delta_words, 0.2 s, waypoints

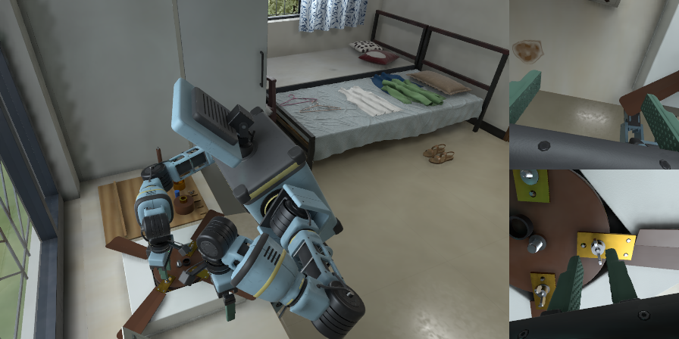R -290 966 784, -1 100 1, -9 1 -100, 26. L -78 784 560, 0 100 1, -39 0 92, 110. Base. Camera 1089, 0 58 82, 100 0 0

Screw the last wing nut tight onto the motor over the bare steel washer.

R left 3 up 21 away 34 ccw 10 L away 1 tipaway 0 B500500500
